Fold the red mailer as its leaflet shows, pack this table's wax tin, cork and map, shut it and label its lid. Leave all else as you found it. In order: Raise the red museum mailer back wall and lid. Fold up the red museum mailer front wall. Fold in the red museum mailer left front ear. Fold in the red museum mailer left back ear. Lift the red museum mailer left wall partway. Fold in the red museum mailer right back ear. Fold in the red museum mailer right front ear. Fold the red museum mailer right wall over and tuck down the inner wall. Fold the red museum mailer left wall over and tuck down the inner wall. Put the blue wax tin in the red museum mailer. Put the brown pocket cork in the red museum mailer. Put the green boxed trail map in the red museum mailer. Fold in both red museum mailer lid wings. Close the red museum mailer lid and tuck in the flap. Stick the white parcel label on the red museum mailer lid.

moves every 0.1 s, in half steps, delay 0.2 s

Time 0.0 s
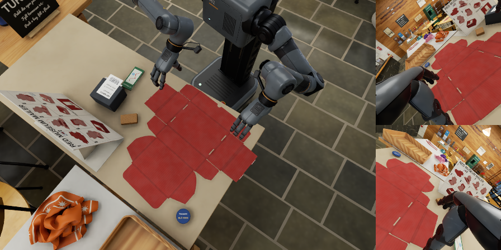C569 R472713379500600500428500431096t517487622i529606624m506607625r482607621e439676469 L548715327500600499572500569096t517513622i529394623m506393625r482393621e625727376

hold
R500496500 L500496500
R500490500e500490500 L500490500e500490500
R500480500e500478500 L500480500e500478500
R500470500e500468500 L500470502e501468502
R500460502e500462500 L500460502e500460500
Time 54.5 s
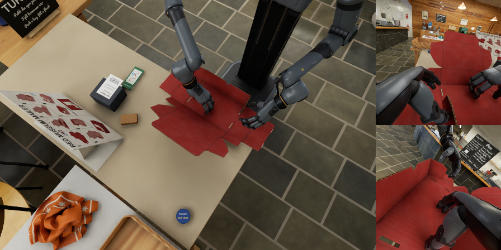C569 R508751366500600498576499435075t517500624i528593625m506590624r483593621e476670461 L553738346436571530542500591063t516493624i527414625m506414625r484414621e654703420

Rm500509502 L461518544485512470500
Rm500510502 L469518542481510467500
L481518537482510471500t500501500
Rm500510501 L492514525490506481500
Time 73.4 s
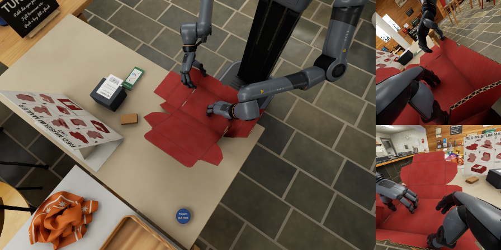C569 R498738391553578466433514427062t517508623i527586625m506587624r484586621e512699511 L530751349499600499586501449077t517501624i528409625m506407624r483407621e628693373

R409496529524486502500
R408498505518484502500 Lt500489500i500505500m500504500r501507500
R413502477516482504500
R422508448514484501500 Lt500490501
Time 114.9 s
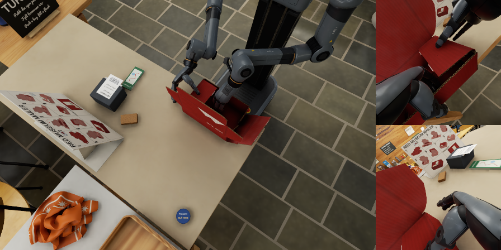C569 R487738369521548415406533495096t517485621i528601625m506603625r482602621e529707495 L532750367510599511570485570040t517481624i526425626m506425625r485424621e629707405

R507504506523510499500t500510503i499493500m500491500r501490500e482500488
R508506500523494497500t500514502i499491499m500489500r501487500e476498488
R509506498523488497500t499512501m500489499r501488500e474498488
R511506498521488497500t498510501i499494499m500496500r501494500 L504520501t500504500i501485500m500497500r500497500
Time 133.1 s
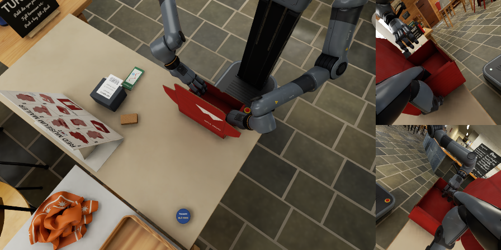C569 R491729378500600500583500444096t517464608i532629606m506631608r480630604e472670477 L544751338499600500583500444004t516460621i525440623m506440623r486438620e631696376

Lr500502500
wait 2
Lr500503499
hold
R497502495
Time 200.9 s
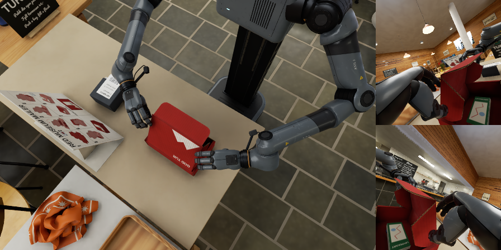C569 R450711328538579452503447415048t517515624i527580625m506580625r485577621e449675457 L508711289441579517580553528048t517484624i527419625m506421624r485425621e632673329

R473446516502504499500e484466517 L525446481
R489468512e493484511 L516468494t500501500
hold
R499502498
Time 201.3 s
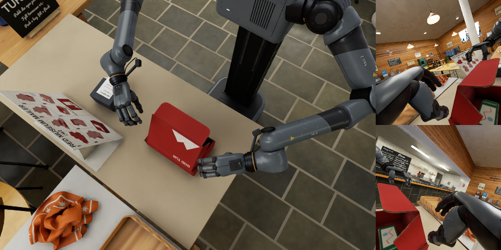C569 R445701330537581454498451413050t517514624i527580625m506580625r484580621e445667459 L511701285444581517581549534049t517486624i527420625m506420624r484420621e635664325

hold
hold
hold
R501496504 L503498503
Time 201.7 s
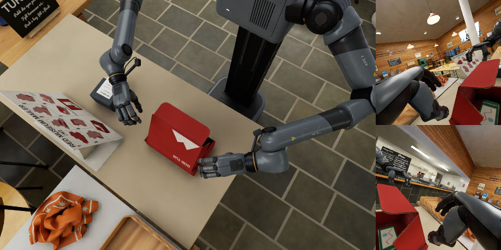C569 R444701329537581454498451413050t517514624i527580625m506580625r484580621e445667459 L511701284444581518581549534049t517486624i527420625m506420624r484420621e635664325

hold
hold
hold
R479506476503488515500t500495500i500504500m500504500r500505500 L492476508502496482500t500505500i500495500m500495501r500495500e499456479
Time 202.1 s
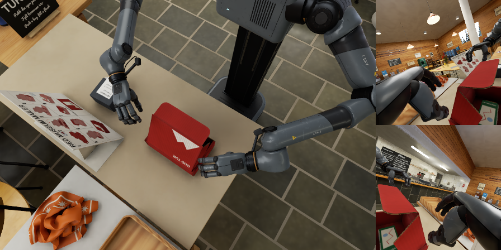C569 R444701330537581454498451413050t517514624i527580625m506580625r484580621e445666459 L512701285444581518581549534049t517486624i527420625m506420624r484420621e636664326

R458510451503476530500t500490500i501510500m500510500r499510500 L485452519506492466500t500511500i501490500m500489501r499490500e491436467
R454516435503470538500t500485500i501515500m500515500r499515500 L474450524506488458500t500516500i501485500m500484500r499485500e473456467
R463526429504468542500t501485500i501515500m500517500r499514500 L459468533507486452500
R488528429504466544500t500483499i502516499m500517500r498517500 L449476539506486450500
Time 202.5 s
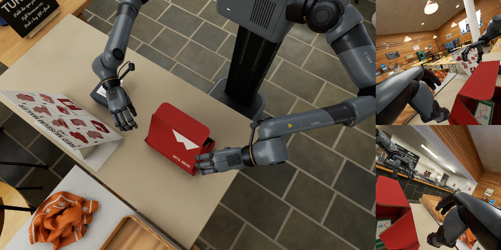C569 R436704320526589462524456414074t517502624i528592625m506592625r483592621e444668445 L508693289465592518588526541074t517498624i528408625m506408625r483408621e633655320

R515532438504466544500t500488498m500512500 L447482543505488452500
R533536446504466544500 L447484543505488452500
R543536451504466544500i500502499 L444486544506488450500
R548536454504466544500i500501500 L440486543506488450500
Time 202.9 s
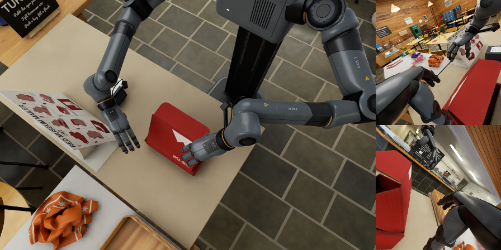C569 R439712306505595468558471423096t517488622i529605624m506606625r482606621e447666424 L498690298498598521586492550082t516503624i528405625m506404624r483404621e613654312

R548536454504466544500 L438488543506486450500
R546544464503470540500 L436488542506486450500
R541554477501476531500 L436488542506488450500
R530566497502484519500 L455508534503492464500
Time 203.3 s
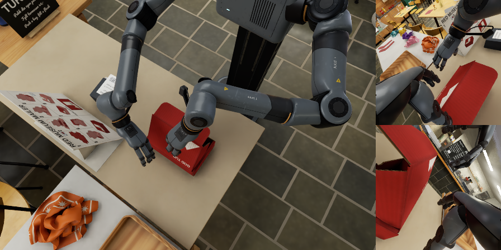C569 R449721298483594470579495439096t517488622i529606623m506607625r482606621e452664411 L485687307531591528571458557082t517503624i528405625m506404624r483404621e582648309

R517576514500494508500e514522501 L482540522
R509576521e510526511 L505562512500500498500
R509566514 L512566509t500499500i500499500m500501500r500501500
R506546508 L515560514494500509500t500496500i500503500m500504500r500504500
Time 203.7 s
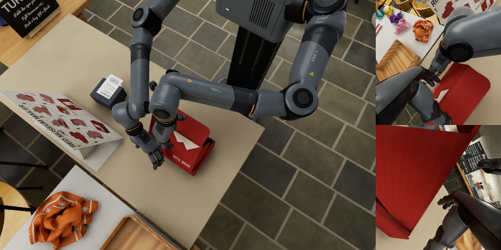C569 R451735300479593469582500443096t517488622i529606623m506607625r482606621e456669410 L482694312541586529564450558082t517503624i528405625m506404624r483404621e569648313

R499520504 L521546526485498521500
R497504503 L526538535478496530500t500497500e575530487
L530534538477498534500t500496500i500501500r500502500
L527534533480498532500t501492501i500502500m500502500
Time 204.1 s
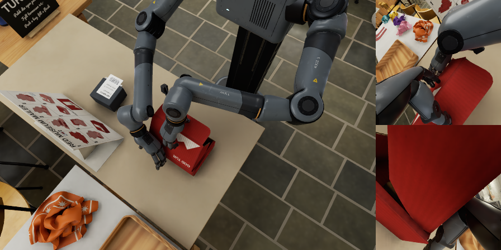C569 R451741300479593469582500443096t517488622i529607623m506607625r482606621e458671410 L485705316529593521569464563076t516500623i528407625m506407624r483408621e579655312

L519534525480500530500t501491501i500503500m500503500
R500500500500498500500 L514532520478500530500r500504500
R500500500 L514532518478500530500i500503500m500502500r500505500
L511528515481500526500i500503500m500502500
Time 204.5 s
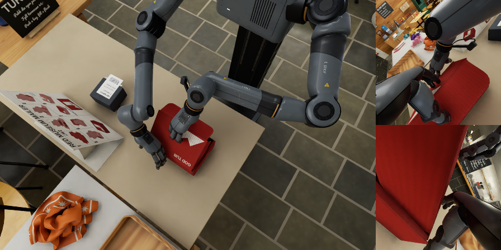C569 R452741301479593469582500443096t517488622i529606623m506607625r482606621e458671410 L489712321506600505574492567069t516495624i528409625m506410624r484410621e593662313

L506520508485502521500i500503500
L501516502488504518500t501496500i500503500m500502500r500502500
L502514500488504518500i500503500
L500514500488504518500t501496499m500502500r500502500e521512507
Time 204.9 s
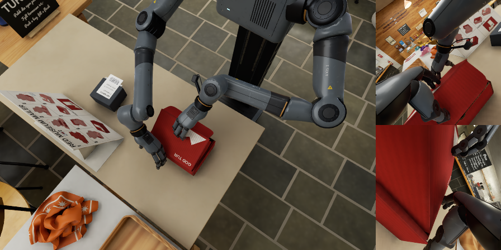C569 R452741301479593469582500443096t517488622i529606623m506607625r482606621e458671410 L490716323489599493574512566065t516493624i527411625m506412624r484414621e600667315

L499512498488504516500t501495499i500502500m500502500r500502500
L499510496488504516500t501495500i500503500m500503500r500503500
L499512496488504516500t501493500i500504500m500503500r500504500
L499512496488506516500i500504500m500503500
